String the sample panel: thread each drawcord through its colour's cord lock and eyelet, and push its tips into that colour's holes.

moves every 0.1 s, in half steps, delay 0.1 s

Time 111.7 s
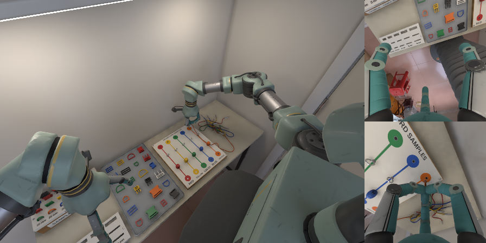C547 R508679413500600500542500591000t500493634i507505634m493504632e572599392 L447617281500600500561500579142t500582647i571459647m429459647e424562215

hold
hold
hold
hold
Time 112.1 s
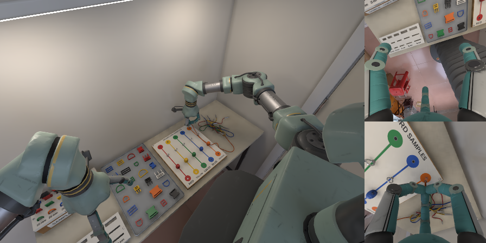C547 R508679413500600500542500591000t500493634i507505634m493504632e572599392 L447617281500600500561500579142t500582647i571459647m429459647e424562215

hold
hold
R502498496
R503500497
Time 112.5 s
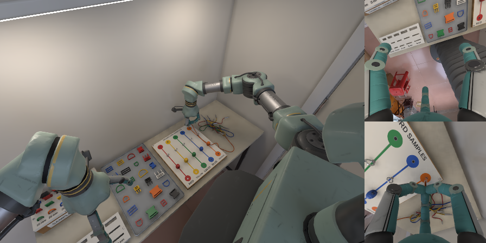C547 R508679413500600500542500591000t500493634i507505634m493504632e572599392 L447617281500600500561500579142t500582647i571459647m429459647e424562215

R503502497
R505504498
R503504499
R503506499
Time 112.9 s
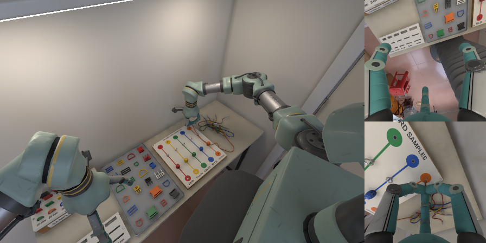C547 R508680413500600500542500591000t500493634i507505634m493504632e573599392 L447617281500600500561500579142t500582647i571459647m429459647e424562215

R503504499
R507504499
R509502500
R511502500
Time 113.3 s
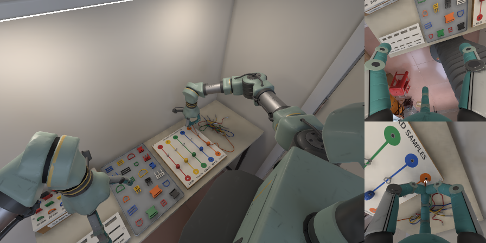C547 R509682413500600500542500591000t500493634i507505634m493504632e573600392 L447617281500600500561500579142t500582647i571459647m429459647e424562215

R508500501
R508500501
hold
hold
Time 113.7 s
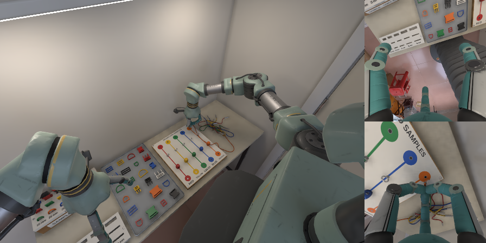C547 R510682414500600500542500591000t500493634i507505634m493504632e574600392 L447617281500600500561500579142t500582647i571459647m429459647e424562215

hold
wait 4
R501484498498500505500
R503472499496500514500
R504472500490500526500
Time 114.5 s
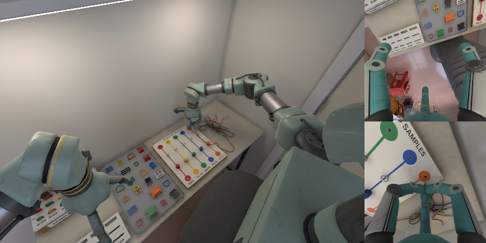C547 R510682413499600500542501591000t500493634i507505634m493504632e574600392 L447617281500600500561500579142t500582647i571459647m429459647e424562215

R507486499486500535500
R507496499484500541500
R507498499486500540500
R504496500492502527500
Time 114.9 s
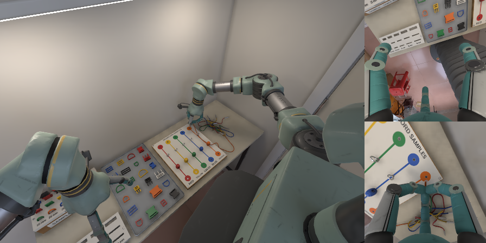C547 R510679414480598492541515590000t500493634i507505634m493504632e585601392 L447617281500600500561500579142t500582647i571459647m429459647e424562215

hold
R499496497498500504500
hold
hold
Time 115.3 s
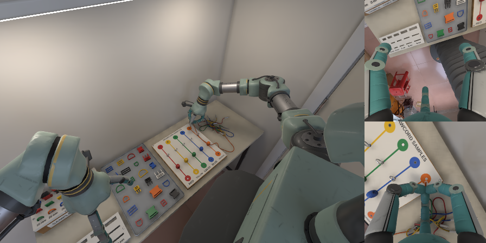C547 R510679414468594489539524589000t500493634i507505634m493504632e591603391 L447617281500600500561500579142t500582647i571459647m429459647e424562215

hold
hold
hold
hold
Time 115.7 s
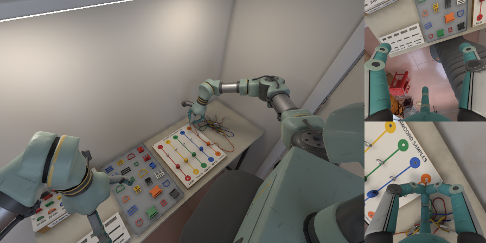C547 R510679414468594488539524589000t500493634i507505634m493504632e590603391 L447617281500600500561500579142t500582647i571459647m429459647e424562215

hold
hold
R494494495507500485500
R488494492510500472500
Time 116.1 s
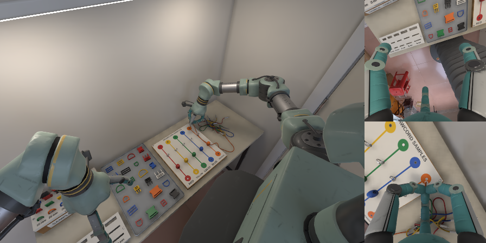C547 R510679414468594488539524589000t500493634i507505634m493504632e590603391 L447617281500600500561500579142t500582647i571459647m429459647e424562215

R481490489515500463500t500505496
R483492490515500461500
R485494493514500465500
R489500495510500472500
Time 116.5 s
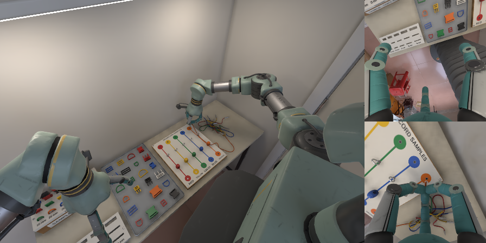C547 R508679413487599495542510590000t500493634i506505634m493504632e580600392 L447617281500600500561500579142t500582647i571459647m429459647e424562215

hold
R500500496503500493500
hold
hold
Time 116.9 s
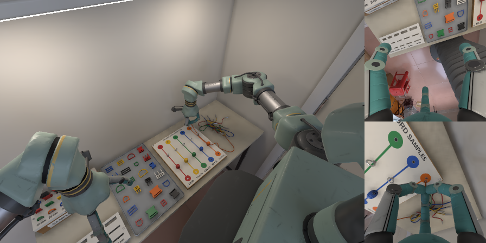C547 R507679413500600500543500590000t500493634i506505634m493504632e572599392 L447617281500600500561500579142t500582647i571459647m429459647e424562215

hold
R499496497
hold
hold
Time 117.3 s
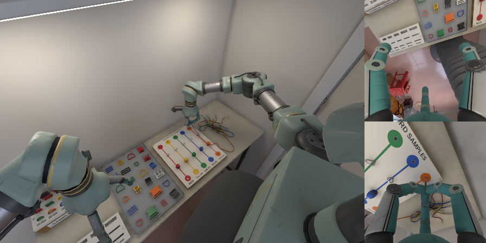C547 R507679413500600500543500591000t500493634i506505634m493504632e572599392 L447617281500600500561500579142t500582647i571459647m429459647e424562215

hold
hold
hold
R501498498
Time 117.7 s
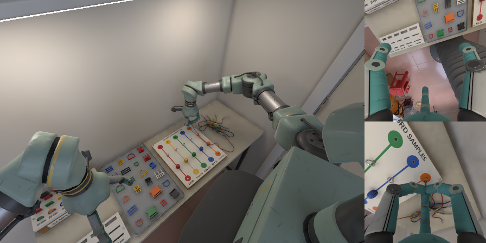C547 R507679413500600500542500591000t500493634i506505634m493504632e572599392 L447617281500600500561500579142t500582647i571459647m429459647e424562215

R503502499
R503504499
R503504497
R503502497
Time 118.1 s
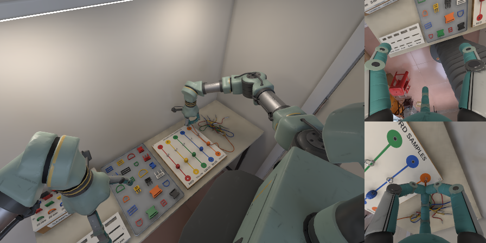C547 R508680413500600500542500591000t500493634i506505634m493504632e572599392 L447617281500600500561500579142t500582647i571459647m429459647e424562215

R505502498
hold
hold
R501498498
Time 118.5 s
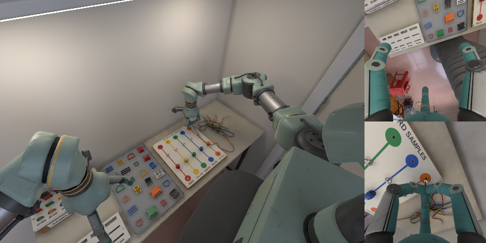C547 R508681413500600500542500591000t500493634i506505634m493504632e572600392 L447617281500600500561500579142t500582647i571459647m429459647e424562215

hold
hold
hold
hold
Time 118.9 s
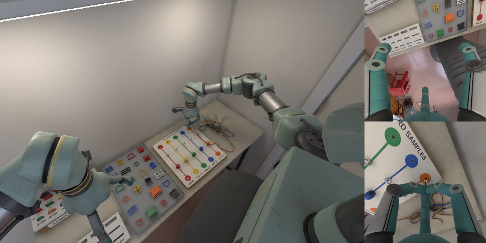C547 R508681413500600500542500591000t500493634i506505634m493504632e572600392 L447617281500600500561500579142t500582647i571459647m429459647e424562215

hold
hold
R500496496
hold
R498496495
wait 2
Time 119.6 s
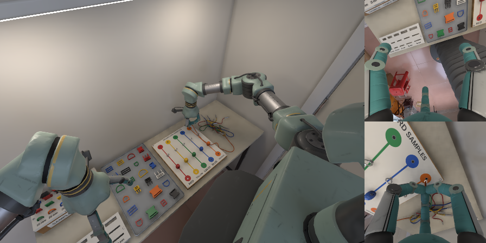C547 R508681413500600500542500591000t500493634i506505634m493504632e572600392 L447617281500600500561500579142t500582647i571459647m429459647e424562215

R500496496
hold
hold
R499498497
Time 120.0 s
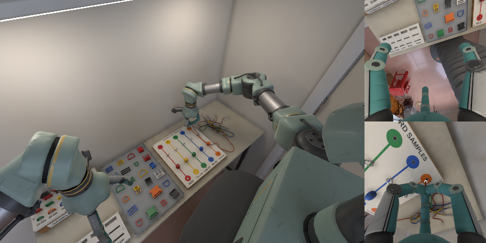C547 R508681412500600500542500591000t500493634i506505634m493504632e572600392 L447617281500600500561500579142t500582647i571459647m429459647e424562215

hold
hold
hold
hold
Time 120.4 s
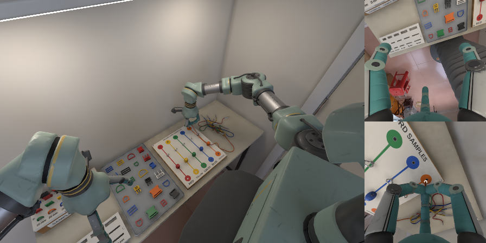C547 R507681412500600500542500591000t500493634i506505634m493504632e572600392 L447617281500600500561500579142t500582647i571459647m429459647e424562215

R502496496
hold
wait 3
R499496497
R497496497
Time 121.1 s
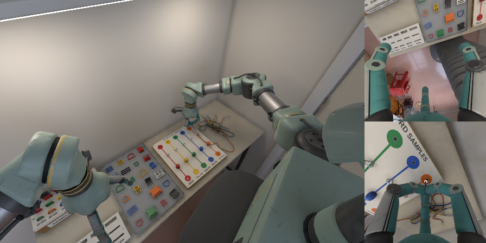C547 R507681412500600500542500591000t500493634i506505634m493504632e572600392 L447617281500600500561500579142t500582647i571459647m429459647e424562215

hold
R498496495
hold
hold
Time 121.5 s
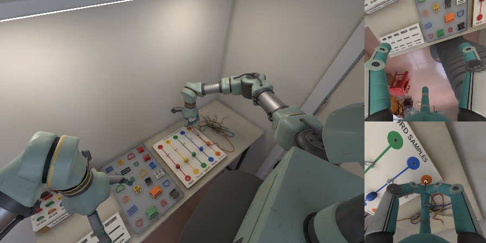C547 R507681412500600500543500591000t500493634i506505634m493504632e571600392 L447617281500600500561500579142t500582647i571459647m429459647e424562215

R499496497
hold
hold
hold
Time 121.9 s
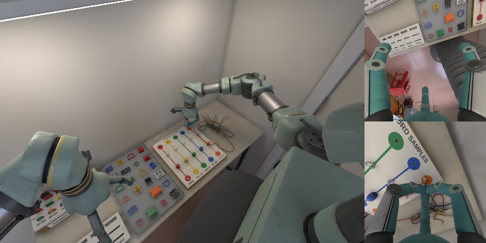C547 R506681412500600500542500591000t500493634i506505634m493504632e571600392 L447617281500600500561500579142t500582647i571459647m429459647e424562215

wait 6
R502496496
R502494496
R502492496
R501492498
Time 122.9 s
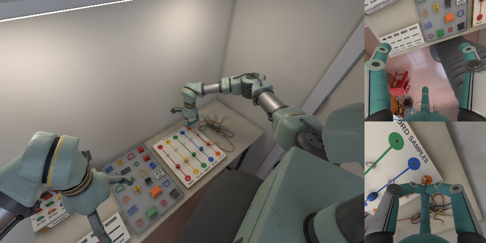C547 R507680412500600500542500591000t500493634i506505634m493504632e571600392 L447617281500600500561500579142t500582647i571459647m429459647e424562215

R502492501
R504492502
R505494502
R505496502
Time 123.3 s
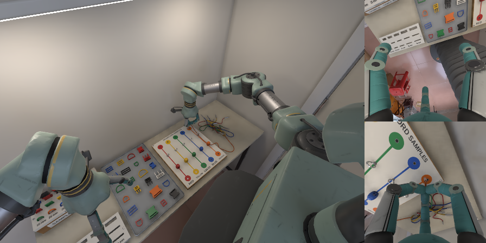C547 R507680412500600500542500591000t500493634i506505634m493504632e571599392 L447617281500600500561500579142t500582647i571459647m429459647e424562215

hold
hold
hold
hold
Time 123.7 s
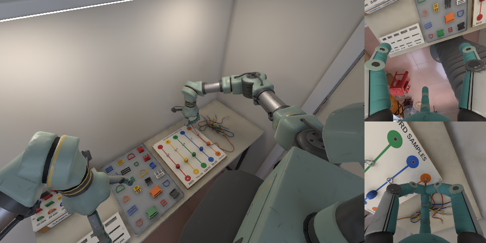C547 R507679413500600500543500591000t500493634i506505634m493504632e572599392 L447617281500600500561500579142t500582647i571459647m429459647e424562215

hold
hold
hold
hold
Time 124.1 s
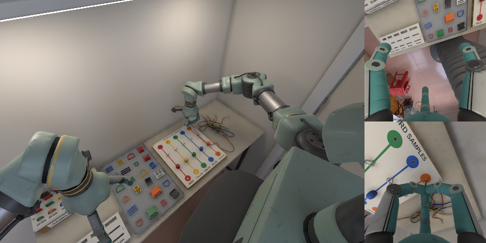C547 R507680413500600500543500591000t500493634i506505634m493504632e572599392 L447617281500600500561500579142t500582647i571459647m429459647e424562215

hold
hold
hold
hold
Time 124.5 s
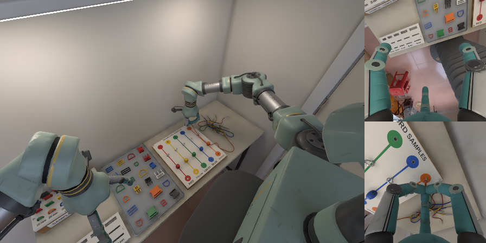C547 R507680413500600500542500591000t500493634i506505634m493504632e572599392 L447617281500600500561500579142t500582647i571459647m429459647e424562215

hold
hold
R501496498
R501494498
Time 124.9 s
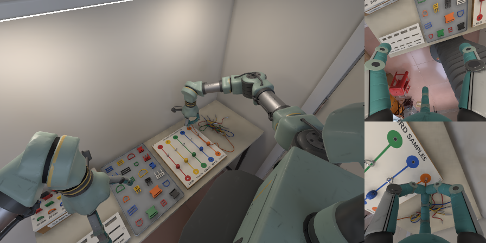C547 R507680413500600500542500591000t500493634i506505634m493504632e572599392 L447617281500600500561500579142t500582647i571459647m429459647e424562215

hold
hold
R502494496
hold
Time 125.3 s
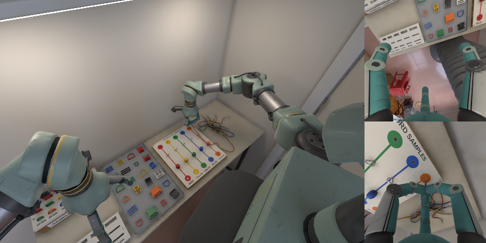C547 R507679413500600500542500591000t500493634i506505634m493504632e572599392 L447617281500600500561500579142t500582647i571459647m429459647e424562215

hold
hold
hold
hold
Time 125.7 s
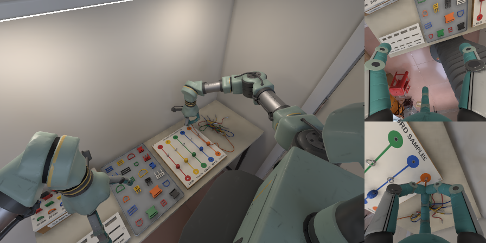C547 R507679412500600500542500591000t500493634i506505634m493504632e572599392 L447617281500600500561500579142t500582647i571459647m429459647e424562215

hold
hold
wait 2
R503498499
R504498502
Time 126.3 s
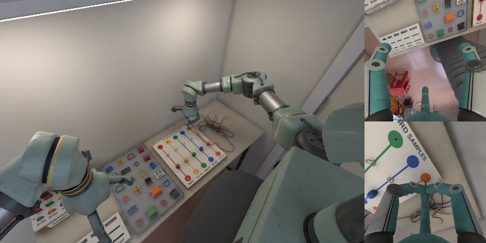C547 R507679412500600500542500591000t500493634i506505634m493504632e572599392 L447617281500600500561500579142t500582647i571459647m429459647e424562215

R505498502
R504498500
R503500499
R503500497
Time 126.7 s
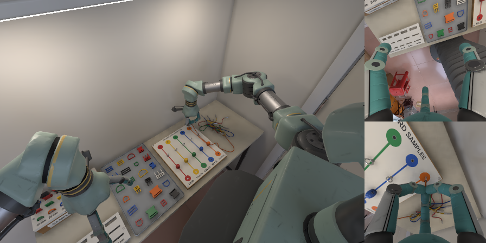C547 R508679413500600500542500591000t500493634i506505634m493504632e572599392 L447617281500600500561500579142t500582647i571459647m429459647e424562215

hold
hold
hold
hold
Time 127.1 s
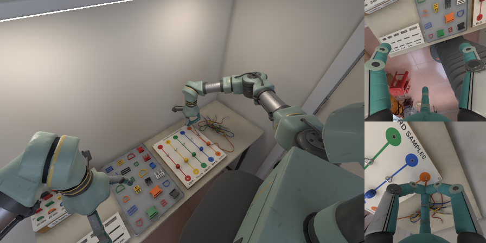C547 R508680413500600500542500591000t500493634i506505634m493504632e573599392 L447617281500600500561500579142t500582647i571459647m429459647e424562215

hold
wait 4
R501498498
hold
hold
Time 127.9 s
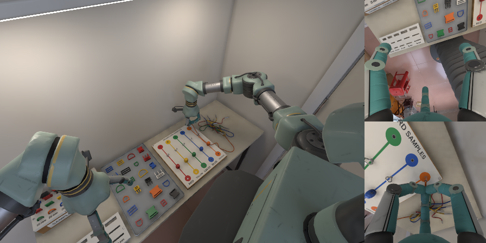C547 R508680413500600500543500591000t500493634i506505634m493504632e573599392 L447617281500600500561500579142t500582647i571459647m429459647e424562215

hold
R502498496
hold
hold
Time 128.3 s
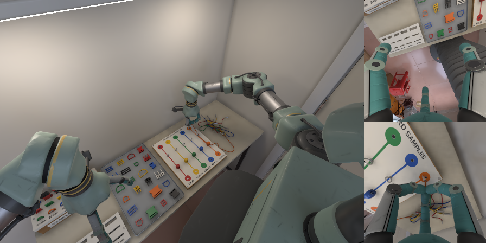C547 R508680413500600500542500591000t500493634i506505634m493504632e573599392 L447617281500600500561500579142t500582647i571459647m429459647e424562215

R501498498
hold
R501498498
R501498498
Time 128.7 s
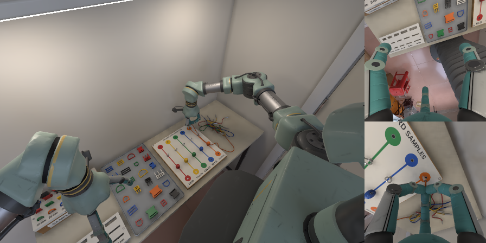C547 R508680413500600500542500591000t500493634i506505634m493504632e573599392 L447617281500600500561500579142t500582647i571459647m429459647e424562215

hold
hold
R502498496
hold
